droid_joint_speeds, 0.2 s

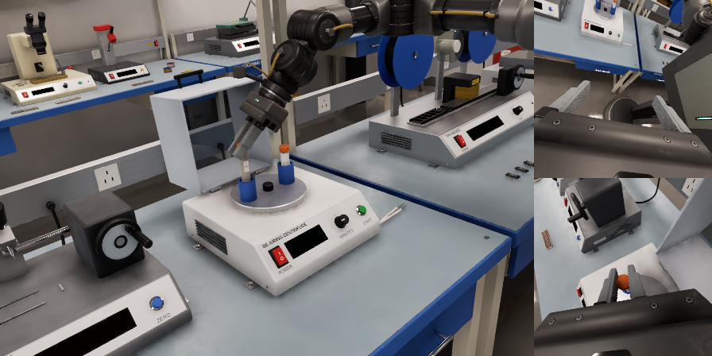R joints 62 95 -64 93 -46 -8 -78, 487 -724 217, 65 -19 -73, -27 -96 0, 18. L joints 97 34 -61 113 -65 37 -84, 416 43 412, -26 -73 -63, -97 19 18, 110. Torso joints 736. Camera 971 3 545, -55 -72 -41, -77 64 -9

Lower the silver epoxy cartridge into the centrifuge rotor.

[-0.13, 0.00, -0.16, 0.00, 0.29, -0.01, 0.00, 1.00, 0.00, 0.00, 0.00, 0.01, 0.00, 0.00, 0.01, 0.00, 0.000]
